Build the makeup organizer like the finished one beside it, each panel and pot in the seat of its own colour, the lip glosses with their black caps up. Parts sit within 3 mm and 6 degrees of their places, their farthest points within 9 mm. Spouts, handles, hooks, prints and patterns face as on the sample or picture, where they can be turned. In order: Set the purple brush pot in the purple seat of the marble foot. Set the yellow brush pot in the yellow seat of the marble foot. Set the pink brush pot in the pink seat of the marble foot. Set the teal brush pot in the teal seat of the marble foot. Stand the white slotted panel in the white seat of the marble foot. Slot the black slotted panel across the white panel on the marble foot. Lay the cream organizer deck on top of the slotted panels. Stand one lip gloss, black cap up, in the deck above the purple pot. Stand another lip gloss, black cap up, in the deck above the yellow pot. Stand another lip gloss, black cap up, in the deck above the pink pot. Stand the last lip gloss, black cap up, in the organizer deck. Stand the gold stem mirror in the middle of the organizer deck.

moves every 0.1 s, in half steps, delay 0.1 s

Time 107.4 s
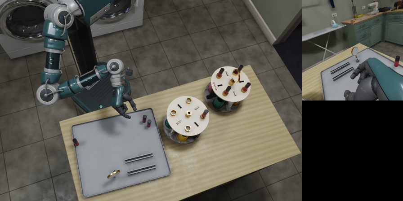C565 R491797371562567460445500416018t515524624i515570626m507544574r490540566l479539560e397784389

R402524467502520501500
R402524467500520500500
R399524468499520502500e413434505
R399524468499520502500e419420502
R400524466500520500500
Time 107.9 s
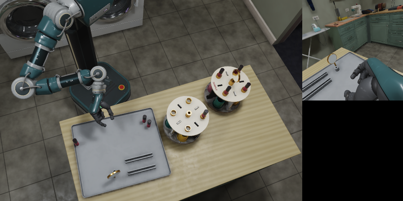C565 R464804361553568449431500427018t515524624i515570626m507544574r490540566l479539560e374770391

R405524469500518500500
R422518476500516500500
R440512481500512500500e467452510
R450512484500510500500e468482521
R450514487502510501500e463498530
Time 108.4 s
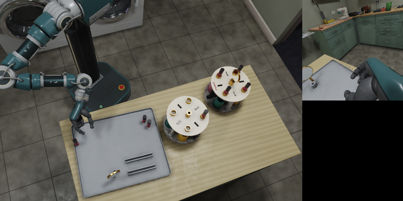C565 R443809353546568443422500437018t515524624i515570626m507544574r490540566l479539560e363755393

R447514485500512500500e465500531
R442514482499512502500e463500535
R450512484499510502500e467506535
R463508489500508500500e474510531
R480502496e484508521
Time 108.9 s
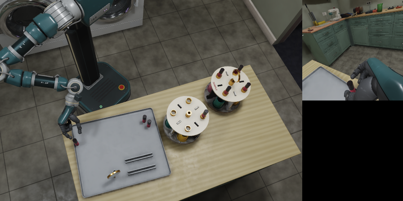C565 R430813349541568439417500445018t515524624i515570626m507544574r490540566l479539560e355756401

R491500500e492504511
Re499504502
hold
hold
hold
R504500502
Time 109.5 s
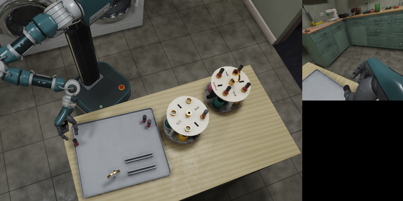C565 R428813348540568438416500446018t515524624i515570626m507544574r490540566l479539560e354757403

R504502502
hold
R503500504
hold
hold
R502504501e499510506
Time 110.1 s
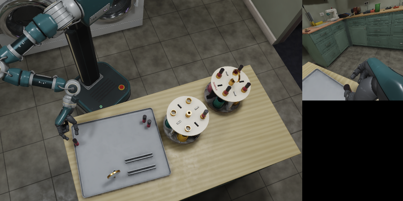C565 R428813348540568438416500446018t515524624i515570626m507544574r490540566l479539560e354757402

R503508499e499520511
R504516497e502530513
R507520495e504536514
R508526493e507546517
R508528493e508552523
